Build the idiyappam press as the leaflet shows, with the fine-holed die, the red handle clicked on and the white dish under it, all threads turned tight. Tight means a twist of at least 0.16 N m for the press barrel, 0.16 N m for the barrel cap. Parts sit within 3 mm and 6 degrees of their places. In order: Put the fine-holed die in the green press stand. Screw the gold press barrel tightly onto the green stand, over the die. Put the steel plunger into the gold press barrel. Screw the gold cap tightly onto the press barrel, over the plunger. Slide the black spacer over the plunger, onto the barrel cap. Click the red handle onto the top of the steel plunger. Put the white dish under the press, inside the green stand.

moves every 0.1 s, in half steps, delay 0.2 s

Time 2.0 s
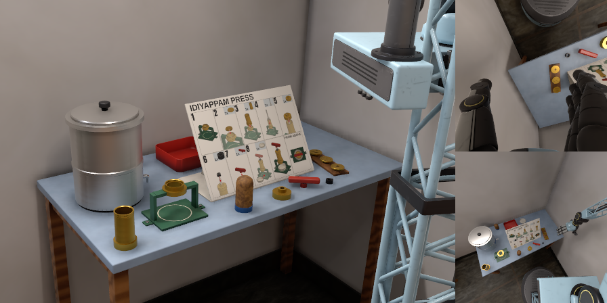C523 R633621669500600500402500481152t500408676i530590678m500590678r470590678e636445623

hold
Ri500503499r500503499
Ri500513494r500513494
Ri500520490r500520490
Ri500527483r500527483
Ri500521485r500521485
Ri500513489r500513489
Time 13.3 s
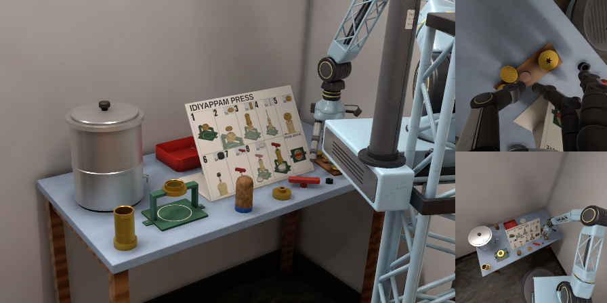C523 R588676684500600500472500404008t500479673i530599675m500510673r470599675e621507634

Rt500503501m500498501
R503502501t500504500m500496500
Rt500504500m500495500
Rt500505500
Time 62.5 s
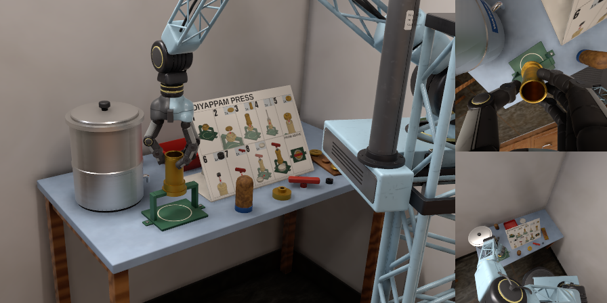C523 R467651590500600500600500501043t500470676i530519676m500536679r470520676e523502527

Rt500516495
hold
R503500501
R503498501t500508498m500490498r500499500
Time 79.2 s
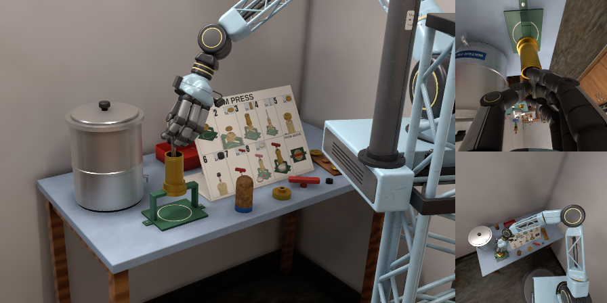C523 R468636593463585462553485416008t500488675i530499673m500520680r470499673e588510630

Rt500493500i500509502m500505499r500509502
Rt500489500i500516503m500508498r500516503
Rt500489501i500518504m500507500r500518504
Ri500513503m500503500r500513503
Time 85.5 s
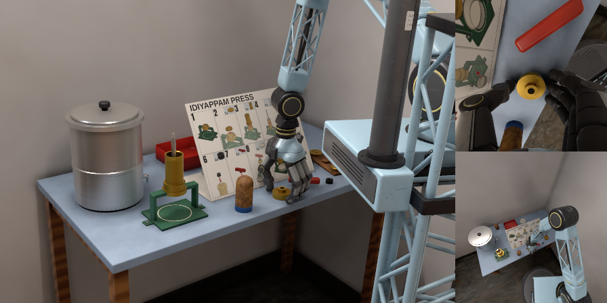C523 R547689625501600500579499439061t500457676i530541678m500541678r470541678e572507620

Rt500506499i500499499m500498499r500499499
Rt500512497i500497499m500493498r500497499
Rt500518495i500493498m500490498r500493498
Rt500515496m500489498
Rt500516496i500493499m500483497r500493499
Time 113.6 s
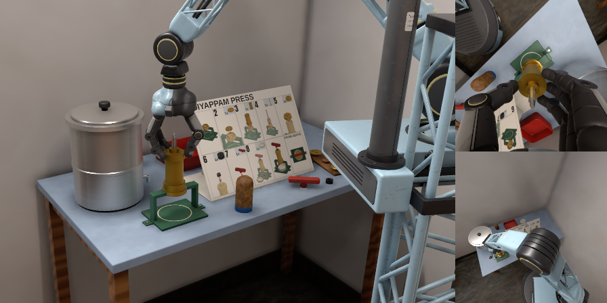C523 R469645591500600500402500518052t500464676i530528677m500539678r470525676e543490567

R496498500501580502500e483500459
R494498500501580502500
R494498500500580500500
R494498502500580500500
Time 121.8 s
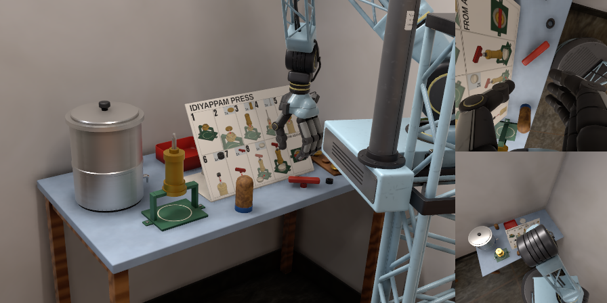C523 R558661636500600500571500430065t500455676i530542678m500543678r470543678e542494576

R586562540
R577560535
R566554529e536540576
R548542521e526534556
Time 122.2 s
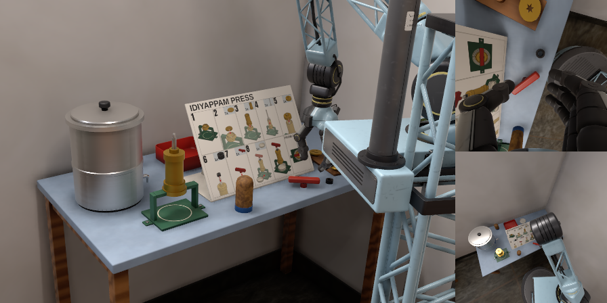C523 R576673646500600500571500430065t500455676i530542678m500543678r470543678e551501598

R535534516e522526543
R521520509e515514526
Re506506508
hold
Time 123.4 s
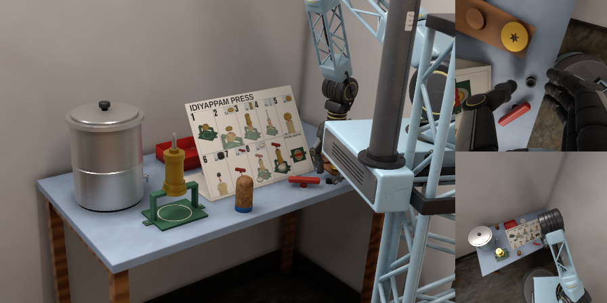C523 R588686651500600500571500430052t500461676i530536678m500536678r470537678e557511613

R500512500t500502500i500499500m500498500r500498500
R502510499t500504500i500496500m500495500r500496500
R502506499i500496501r500496501
R500506500t500501500i500500501m500499500r500500501
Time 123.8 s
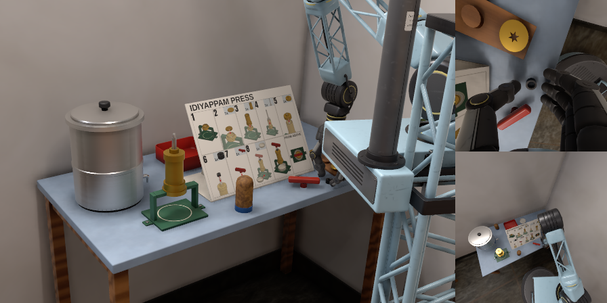C523 R588688651500600500571500430039t500468675i530531677m500531678r470532677e557513615

R500506500t500509498i500496499m500496499r500496499
R500506500t500501500i500498500m500499500r500498500
R500500500t500503500i500497500m500498500r500497500
Rt500505499i500496500m500497500r500496500
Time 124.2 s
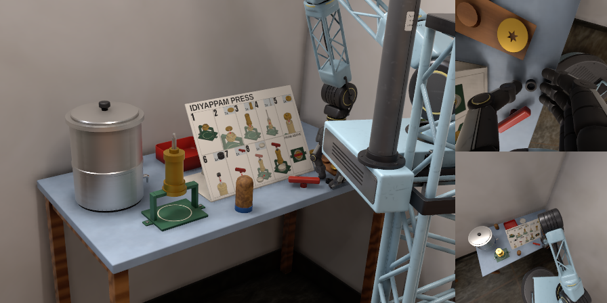C523 R588690651500600500571499430033t500471675i530528678m500527678r470529678e557514616

Rt500508498i500495499m500496499r500495499
hold
Rr500497499
Rt500504499i500497499m500496499r500496499
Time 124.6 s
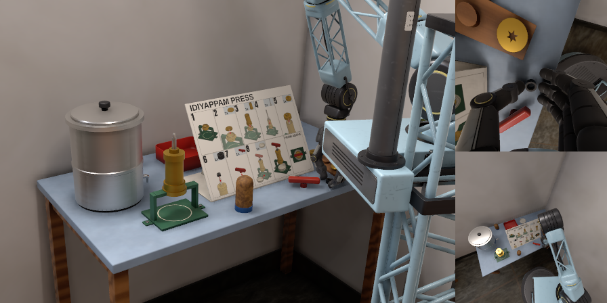C523 R588690651500600500571499430026t500475675i530525678m500525678r470526678e557514616

Rt500501500i500498500m500497500r500498500
Rt500504499i500497500m500495499r500497500
R501500502502498499500t500506499i500497500m500494499r500497500
Rt500508498i500496499m500493499r500496499
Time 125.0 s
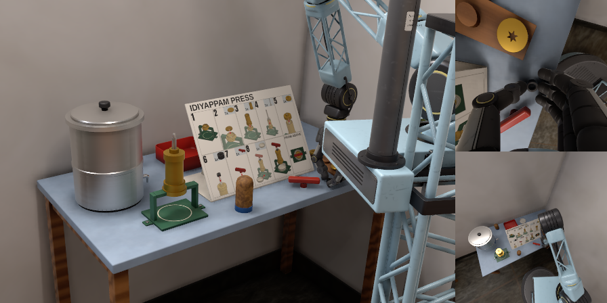C523 R588690651500600500571500430020t500480674i530521677m500523677r470521677e558514616

R500500500500500500500i500496499m500492498
Rt500507498m500491498r500497500
Rt500507498i500497500m500490498
Rr500498500
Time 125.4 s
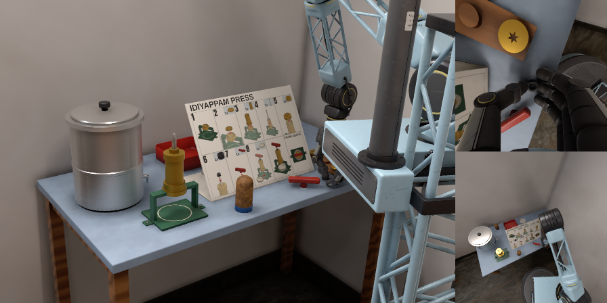C523 R588690651501600500572500430018t500482674i530517676m500523678r470517676e558514616

Rm500489497r500498499
R500498500t500508498i500498500m500488497
R500482500t500508497r500498500
R499462498
R493438494t500509497m500487496
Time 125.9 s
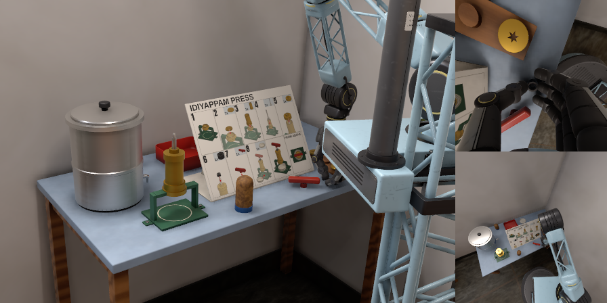C523 R588689651501600500572500430017t500482674i530514676m500523678r470514676e558514616

R484422492i500499500r500499500
R467408483r500499500
R454404478499498498500r500499500
R444410474
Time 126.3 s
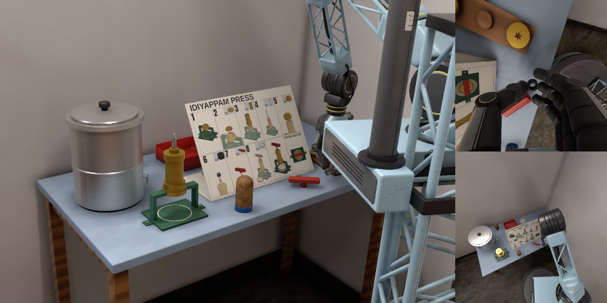C523 R586677650500600501572500430017t500483674i530513676m500523679r470513676e556505607

R439420469501498497500
R435426469
R431432466
R427438465500498500500
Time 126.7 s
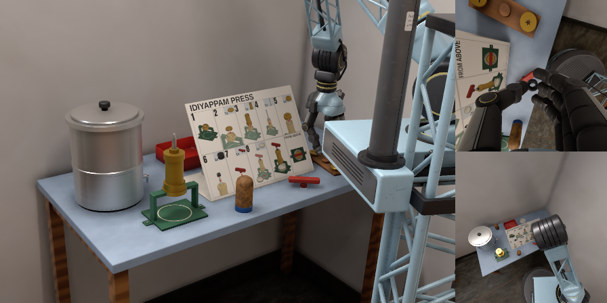C523 R576658645501600501572500431017t500483674i530512676m500523679r470512676e551492585

R424442463
R420444460499498498500
R413450458501498497500
R409454458
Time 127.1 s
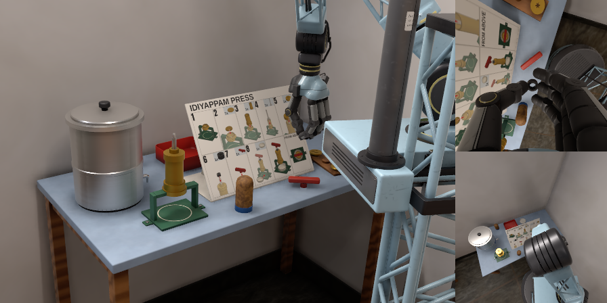C523 R560644637501600502573500432017t500483675i530512676m500523679r470512676e548484564

R405456455500498500500
R405460455500496500500i500499500m500486496r500499500
R414468460
R427472465
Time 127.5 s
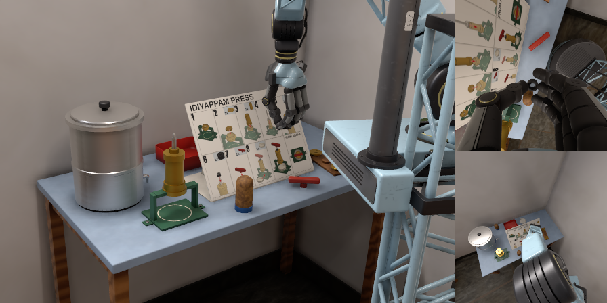C523 R541633628503600503574500433017t500483675i530512676m500523679r470512676e546481545

R441474473
R445474473498498501500
R435474469498496501500
R420472464498494501500e493506462
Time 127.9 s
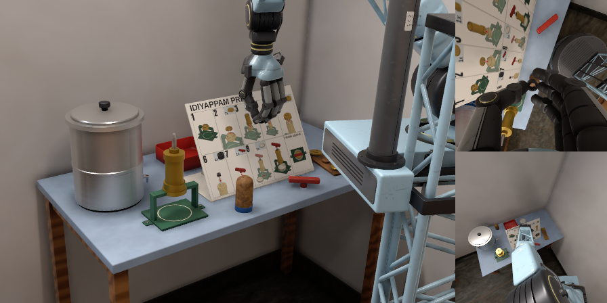C523 R527628621503600503575500433017t500483675i530511676m500523679r470511676e545481534

R407474459497492503500e488510462
R400478453497490503500m500485495e486512467
R397488452497490503500
R395496451499492503500
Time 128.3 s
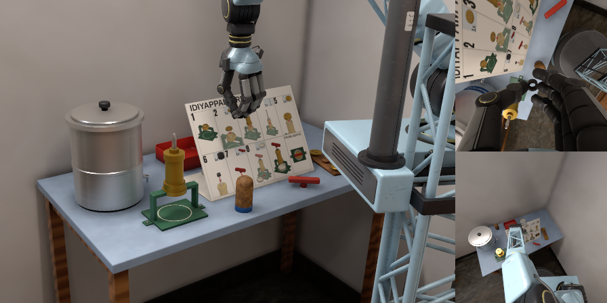C523 R509621612502600502577500437017t500483675i530511676m500523679r470511676e544482525

R395506451498494501500
R398512454498494501500
R411518457
R424518464499498503500
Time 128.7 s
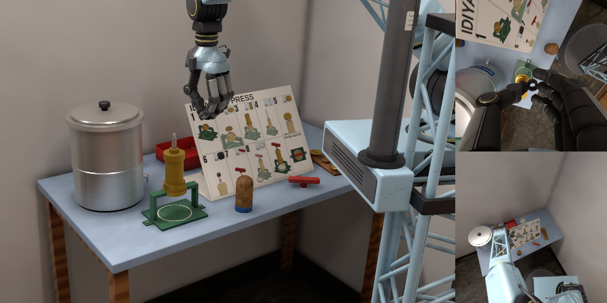C523 R486620601501600501581500441017t500483675i530511676m500523679r470511676e538487519

R443516472499498503500
R460512482
R481506491
R495502498e496506495
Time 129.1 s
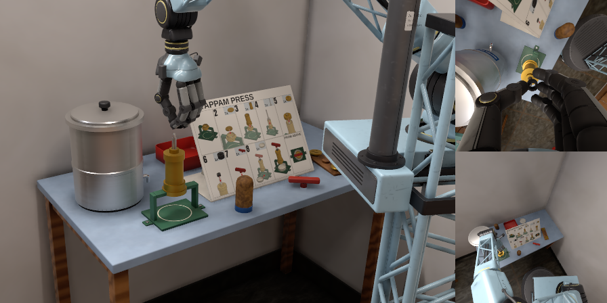C523 R470624593501600500582499443017t500483675i530511676m500523679r470511676e532494516

hold
hold
hold
hold
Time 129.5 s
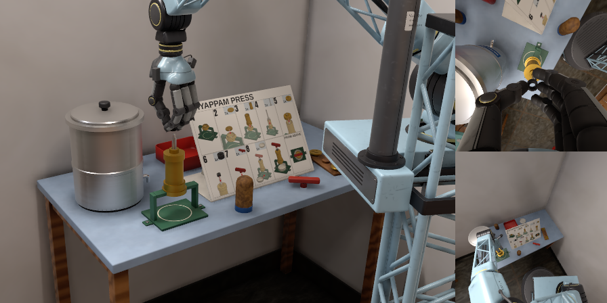C523 R467625592501600500582499443017t500483675i530511676m500523679r470511676e530496515

hold
R503498501
hold
hold
hold
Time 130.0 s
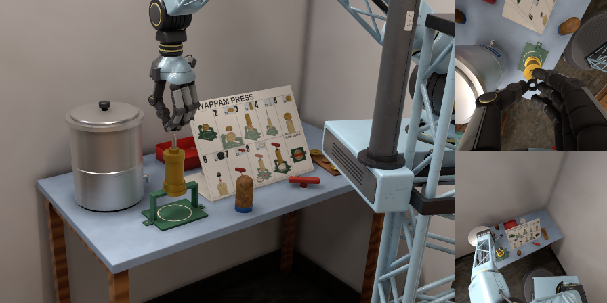C523 R467625592501600500582500443017t500483675i530511676m500523679r470511676e530496515

hold
R504504498
R505508496
R503510497
R503510497
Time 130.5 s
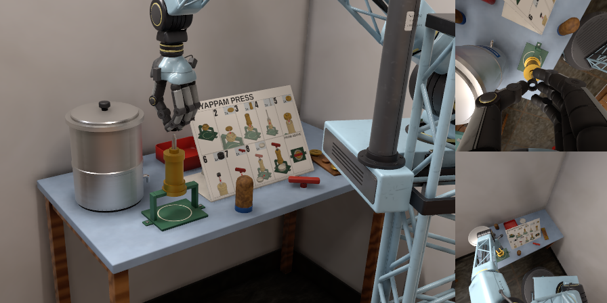C523 R467625592501600500582500443017t500483675i530511676m500523679r470511676e530496515

R504510498
R502510499
R500510500
R500510500
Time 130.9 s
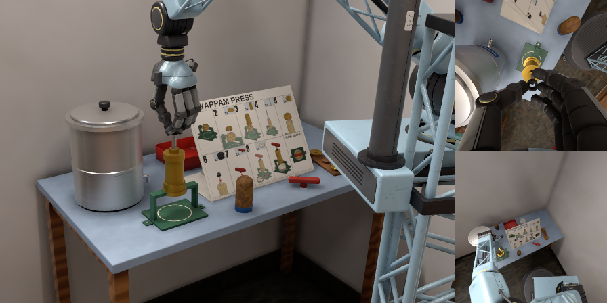C523 R468627591501600500582500443017t500483675i530511676m500523679r470511676e530496515

R500510500t500508498m500484495
R502510499
R500512500
R500512500t500510497i500499500r500499500
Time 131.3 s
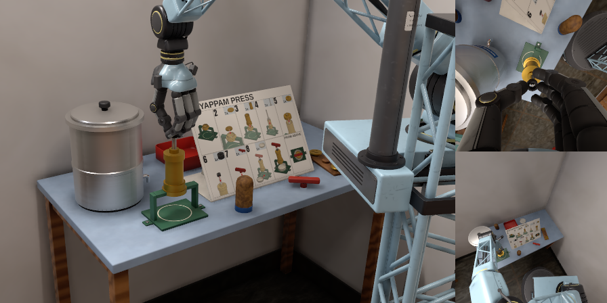C523 R468629591501600500582500443017t500482675i530511676m500522679r470511676e529497515

R500498500t500509497i500498500m500492498r500498500
Rm500491498
Rt500507497i500498500r500498500
R501502502t500503499i500499500m500493498r500499500
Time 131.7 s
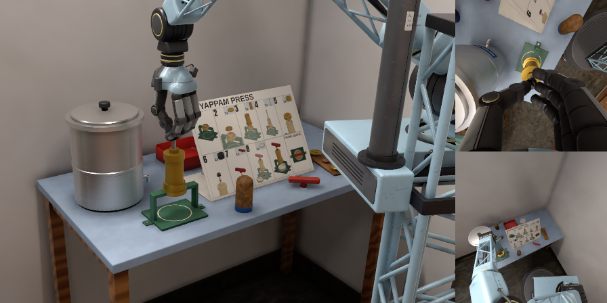C523 R468630591501600500582500443004t500489674i530510676m500516678r470510676e529498515

Rt500499501i500502501m500496499r500502501
Rt500498501m500496499
R500500500t500498501m500497499
hold
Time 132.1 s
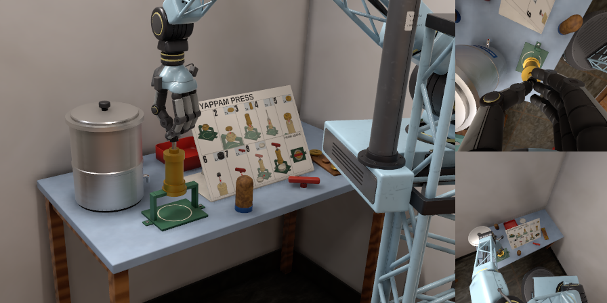C523 R468630591501600500582499443001t500490673i530510676m500514678r470510676e529497515

Rm500497500
hold
hold
R500500500
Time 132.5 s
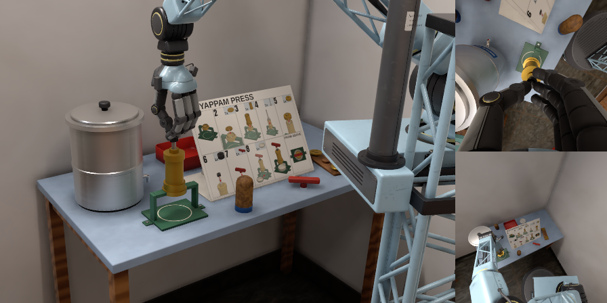C523 R468630591501600500582500443002t500489674i530511677m500514678r470511677e529497515

hold
Rt500501500
hold
Rm500499499
R501502502500498500500t500499500m500499500
Rm500501500
R500502500i500501500r500501500
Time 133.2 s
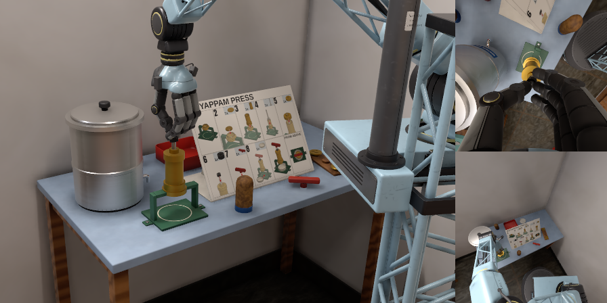C523 R468630591501600500583500444002t500489674i530511677m500514678r470511677e529497515

R500502500501500502500t500498500i500502500m500501500r500502500
Ri500502500m500501500r500502500
Rt500495500i500505500m500504500r500505500
Rt500491501i500509501m500509500r500509501
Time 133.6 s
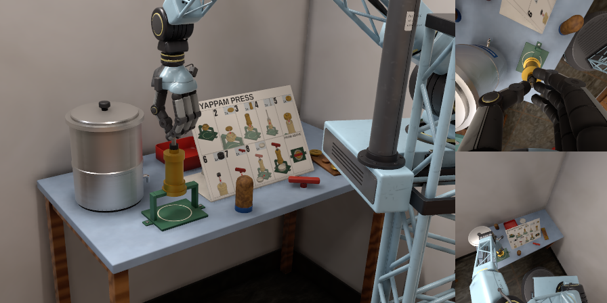C523 R468631591500600500583500444005t500487674i530512677m500516679r470512677e529497516

Rt500487501i500512501m500510499r500512501
Rt500486501i500513501m500510499r500513501
Rt500487501i500511501m500509500r500511501
Ri500507500m500506500r500507500
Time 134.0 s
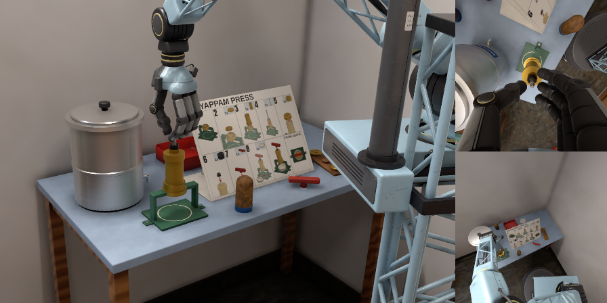C523 R468631591500600500583500444024t500477675i530522678m500524678r470522678e529497515

Ri500504500
hold
R500492500500504500500t500497500i500502500m500502500r500502500
R500472500500518500500t500497500i500503500m500503500r500503500
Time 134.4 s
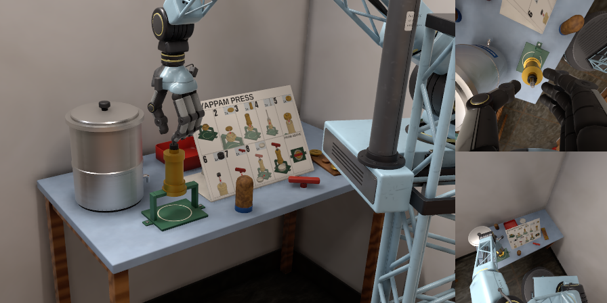C523 R468631591500600500583500444041t500467676i530531678m500531678r470531678e529497515

R507458501500530500500
R521462509497538499500
R542480522497542499500e505498487
R567502535500544500500e490516476
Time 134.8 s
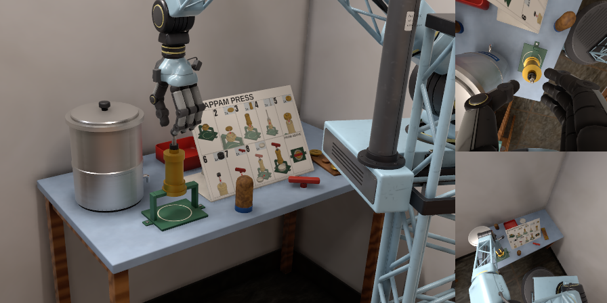C523 R469625591500600500573500432046t500464676i530534678m500534678r470534678e530496514

R585524543500542500500e479528476
R595542547500536500500e478524500
R600554553500530500500e482516525
R602558553500526500500e483512542
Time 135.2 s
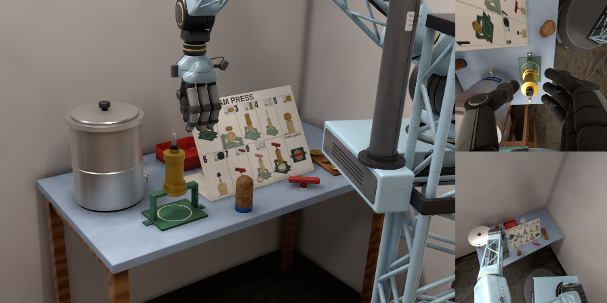C523 R484626599500600500549500413047t500464676i530534678m500534678r470534678e529498510

R601562551501524497500e482512551
R599564550501522497500e479516559
R597564551500520500500e479520565
R597564551500520500500
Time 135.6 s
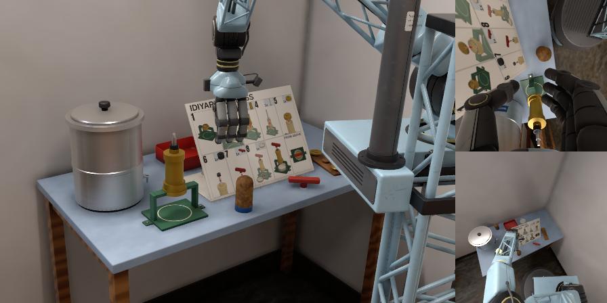C523 R505640610500600500531500405047t500464676i530534678m500534678r470534678e525501518

R599564550502518499500
R599562550502518499500
R599560550500518500500e486532590
R599562550500516500500e486538597
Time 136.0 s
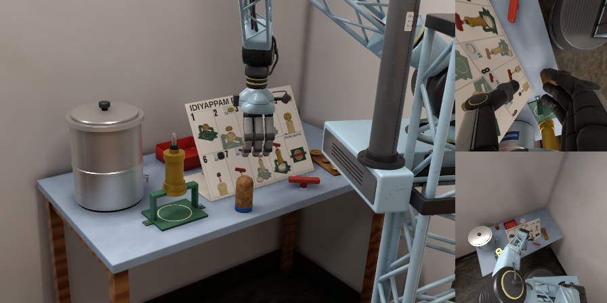C523 R526654621500600500517500401047t500464676i530534678m500534678r470534678e521505534

R597560551500514500500e492540601
R599560550502514499500
R593556546502512499500
R580548540500510500500e506540586
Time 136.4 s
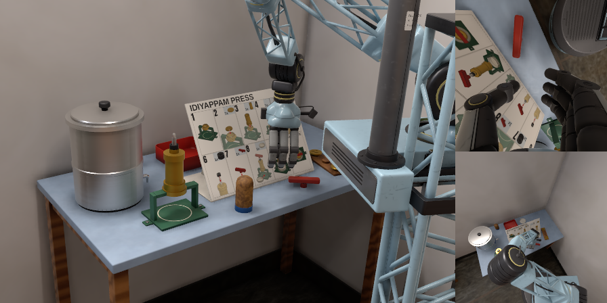C523 R547667633500600499505499400047t500464676i530534678m500534678r470534678e519513555

R564540534500510500500
R548530526502508499500
R533520517
R516508508500502500500
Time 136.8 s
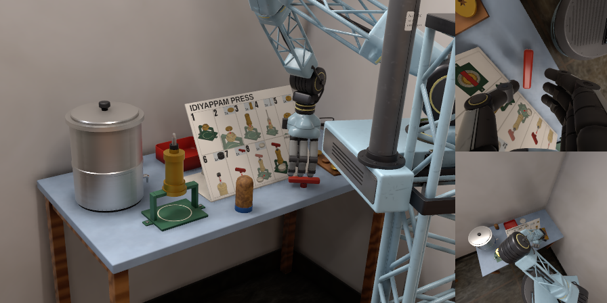C523 R563677641500600499497499400047t500464676i530534678m500534678r470534678e520521574

hold
hold
hold
hold
